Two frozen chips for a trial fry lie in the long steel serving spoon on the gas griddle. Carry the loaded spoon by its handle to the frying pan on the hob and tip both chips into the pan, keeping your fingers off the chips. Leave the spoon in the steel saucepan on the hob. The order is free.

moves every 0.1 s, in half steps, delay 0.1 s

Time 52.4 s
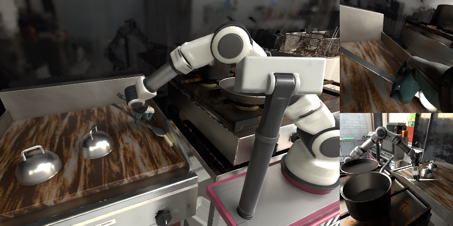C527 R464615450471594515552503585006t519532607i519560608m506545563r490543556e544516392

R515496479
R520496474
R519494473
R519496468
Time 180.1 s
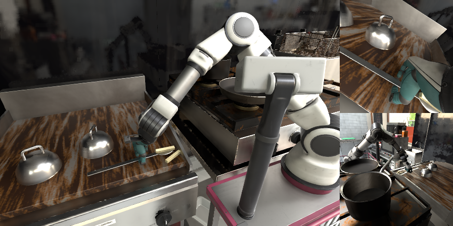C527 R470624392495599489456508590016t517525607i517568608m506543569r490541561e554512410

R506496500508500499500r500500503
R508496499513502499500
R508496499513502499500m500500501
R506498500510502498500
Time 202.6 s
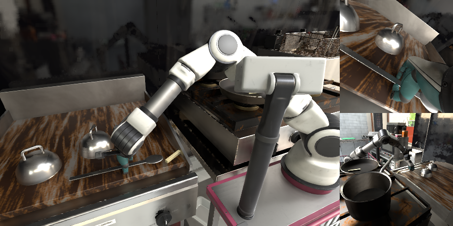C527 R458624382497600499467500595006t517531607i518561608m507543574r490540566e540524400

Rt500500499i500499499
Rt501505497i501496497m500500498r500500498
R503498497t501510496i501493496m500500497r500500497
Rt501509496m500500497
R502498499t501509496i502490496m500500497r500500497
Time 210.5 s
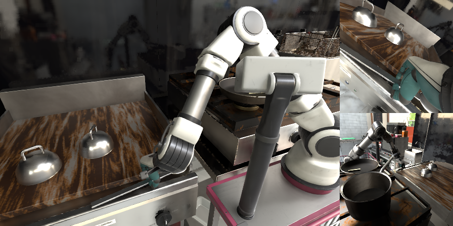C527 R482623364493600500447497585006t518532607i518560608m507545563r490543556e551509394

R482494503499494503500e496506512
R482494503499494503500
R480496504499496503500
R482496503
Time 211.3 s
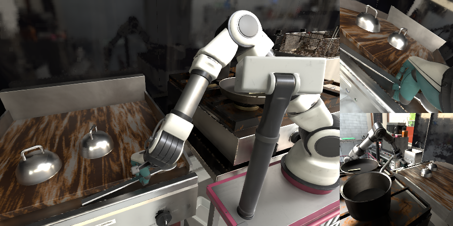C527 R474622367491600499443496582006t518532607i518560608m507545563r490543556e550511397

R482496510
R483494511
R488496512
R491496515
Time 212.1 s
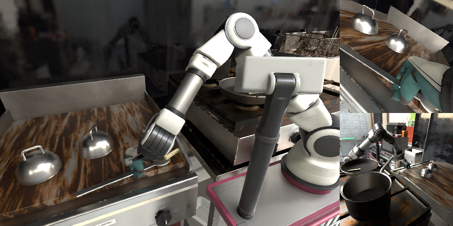C527 R468622373490599497443496582006t518532607i518560608m507545563r490543556e550513400

R496496512
R499496507
R500496504
hold
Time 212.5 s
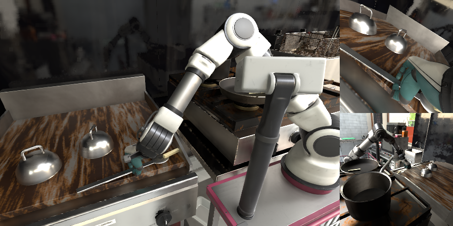C527 R467622376490599497443496582006t518532607i518560608m507545563r490543556e550513401

hold
hold
R501496502499502498500
R498498505497502499500
R494498511497502497500
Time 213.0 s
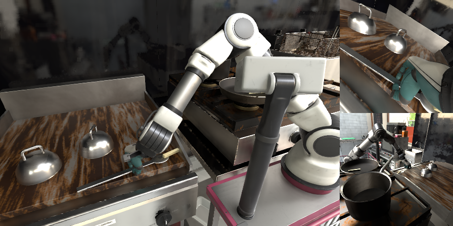C527 R467622377490599497444497583006t518532607i518560608m507545563r490543556e550513402

R494496516496504495500
R494496518494504496500
R497498519495504498500e500508522
R501498519497504499500
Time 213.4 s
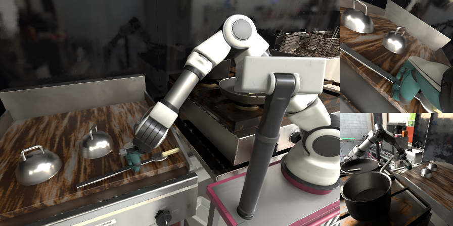C527 R465622380493600493446502584006t518532607i518560608m507545563r490543556e550514404

R507496517499504498500
R511496515499504498500
R513496516
R516496513500502500500
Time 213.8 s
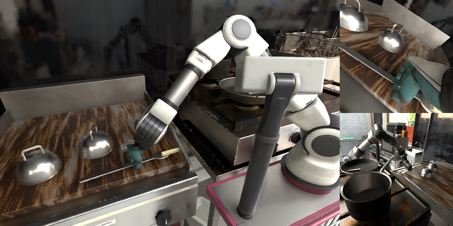C527 R467622384494600492448503586006t518532607i518560608m507545563r490543556e552513408

R517496510
R514498507t500509495i502489494
R508498503
R506496500
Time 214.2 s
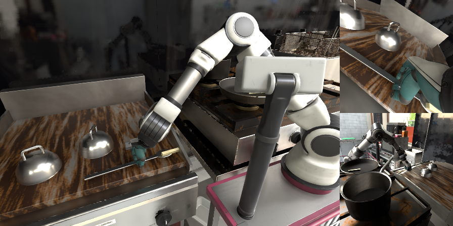C527 R470622386494600492449503586006t518532607i518560608m507545563r490543556e553512408

R504496498501500502500
hold
hold
R502496499497500497500
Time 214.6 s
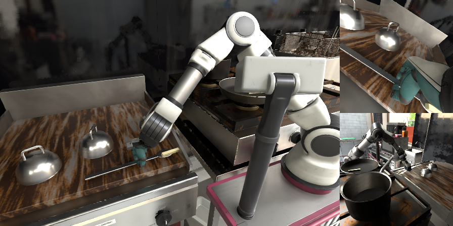C527 R470622386493599493449503586006t518532607i518560608m507545563r490543556e554512408

R501496502494500496500
R499496503491500493500
R499496503488498492500
R499494503486500493500
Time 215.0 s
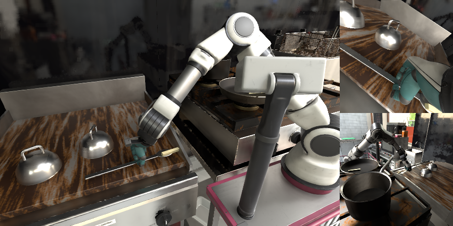C527 R470622386497599487449509585006t518532607i518560608m507545563r490543556e554512410

R501496502488500492500
R503496503488500492500
R508496503491498495500
R513496505497500497500
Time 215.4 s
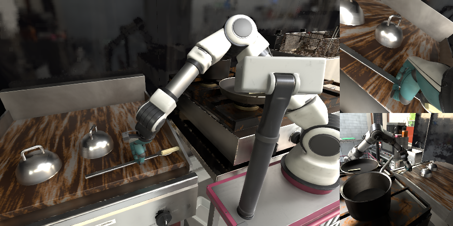C527 R470622387502598478449520584006t517532607i518560608m507545563r490543556e555514415

R516498506
R518498506501502497500
R518498506
R515498505503502501500
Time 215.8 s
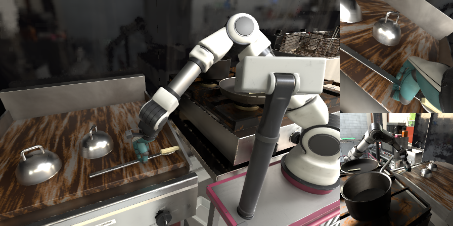C527 R473622388504597478450521584006t517532607i518560608m507545563r490543556e557513416

R510500504505502502500
R503500503510502504500
R498500501515502505500
R497498497512502504500
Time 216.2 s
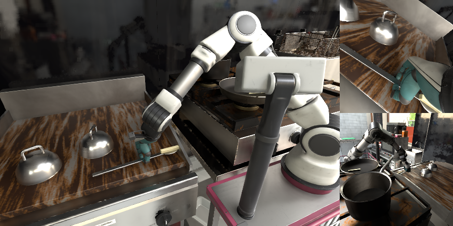C527 R474623390501599485451514586006t517532607i518560608m507545563r490543556e557511413

R495498498510502502500
R497498499e493506499
hold
hold
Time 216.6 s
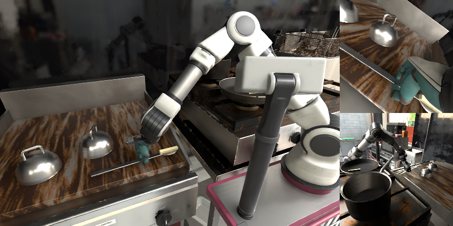C527 R473623390500599489452510587006t517532607i518560608m507545563r490543556e555512411

hold
R497496499503502501500
R496498500508502503500
R493500499510502504500
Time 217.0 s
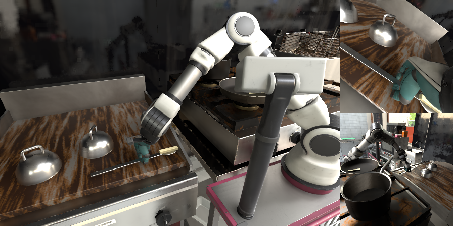C527 R473623390499599490453508588006t517532607i518560608m507545563r490543556e555512411

R491500499512502504500
R491500499510502502500
R495500498t500507496i502492496
R500500500t500502499i501497499
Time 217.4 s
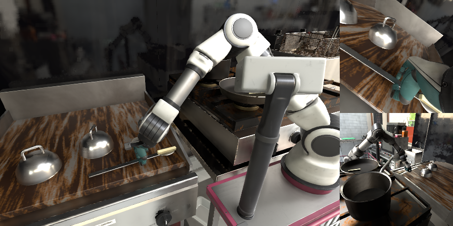C527 R471624390497600497454501589006t517532607i518560608m507545563r490543556e552513407

Rt500499500i500501500
Rt500496500i499503500
Rt500494500i499505500
Rt500493501i499508500m500499505r500498504
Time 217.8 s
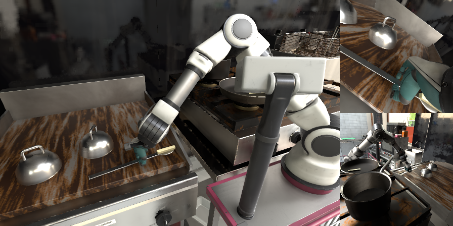C527 R471624390497600497454501589009t517529607i518562608m507545563r490543556e552513408

Rt500497500i499505500m500498507r500497506
Rm500499509r500498507
Rt500501499r500499506
R504496498502502499500m500501504r500500504
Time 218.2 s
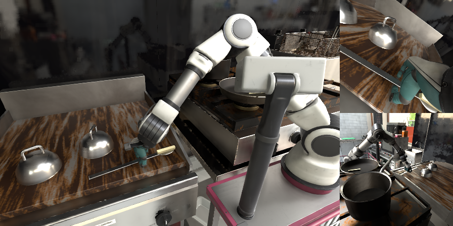C527 R471624390497600497454501589015t517525607i517568608m507543572r490541563e552513408

Rr500500503
R506494498501504502500
R506494500501504502500
Rm499500501
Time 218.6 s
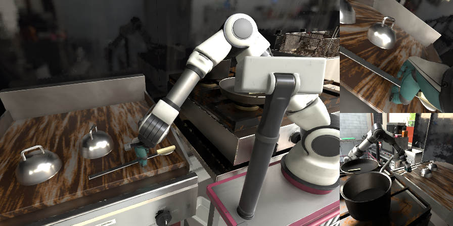C527 R472623390496600498456500590015t517525607i517568608m507544573r490541566e552513407

hold
hold
R502498499500498500500
R502500499500494500500
R502502499500494500500
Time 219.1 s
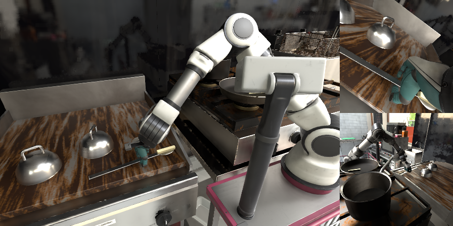C527 R472624390497600498454500589015t517526606i517568608m506544574r490541566e552513407

R502502499
R502502499
R502504499
R502506499
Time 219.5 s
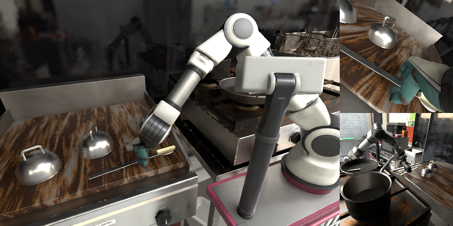C527 R472624391496600498453500588015t517525606i517568607m506544574r490541566e552513407

R501496497i500501500
hold
hold
R502498499
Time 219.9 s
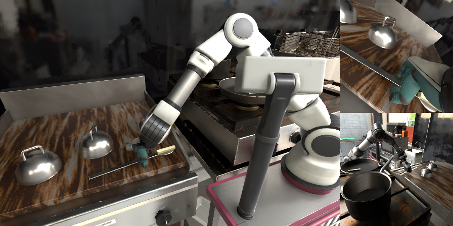C527 R472624391497600498453500588015t517526606i517568607m506544574r490541566e552513407

hold
hold
Rt500505500i500495500
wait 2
Rt500502500i500495500
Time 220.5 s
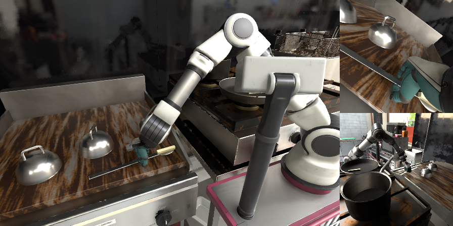C527 R472624391497600498453500588010t517529606i518565608m506544574r490541566e552513407

Ri501495500
Rt500501500
Rt500503500i500499500
Rt500500499i500499499
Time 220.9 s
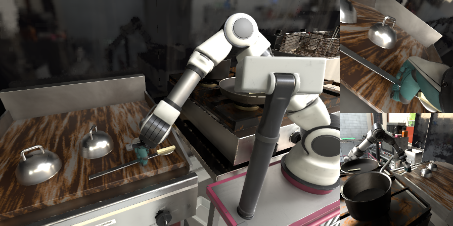C527 R472624391497600498453500588006t517531607i518561608m506543574r490541566e552513407

R501500497t501504498i501495498m500500498r500500498
Rt501507496i502491496m501500497r500500497
Rt501509496i502491496
Rt500510496i501490496m500500497r500500497
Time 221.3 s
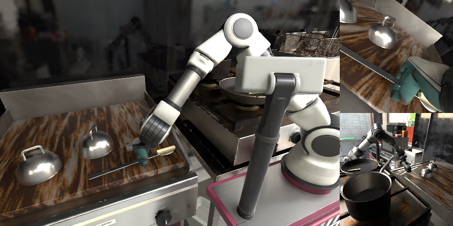C527 R472624391497600498453500588005t518532606i519560607m506544572r490541564e552513407

Rt500510496m500500497r500500497
Rm500500497
Rt501510495i502489495m500500497r500500497
hold
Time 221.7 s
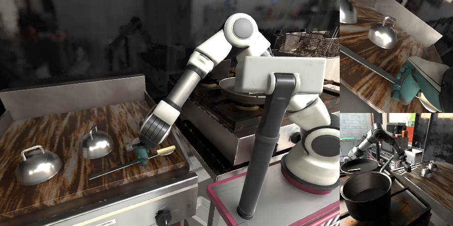C527 R472624390497600498453500588005t517532607i518561608m506544568r490541561e552513407

Rm500500497r500501497
R502498499
Rm500500497r500501498
R502496499
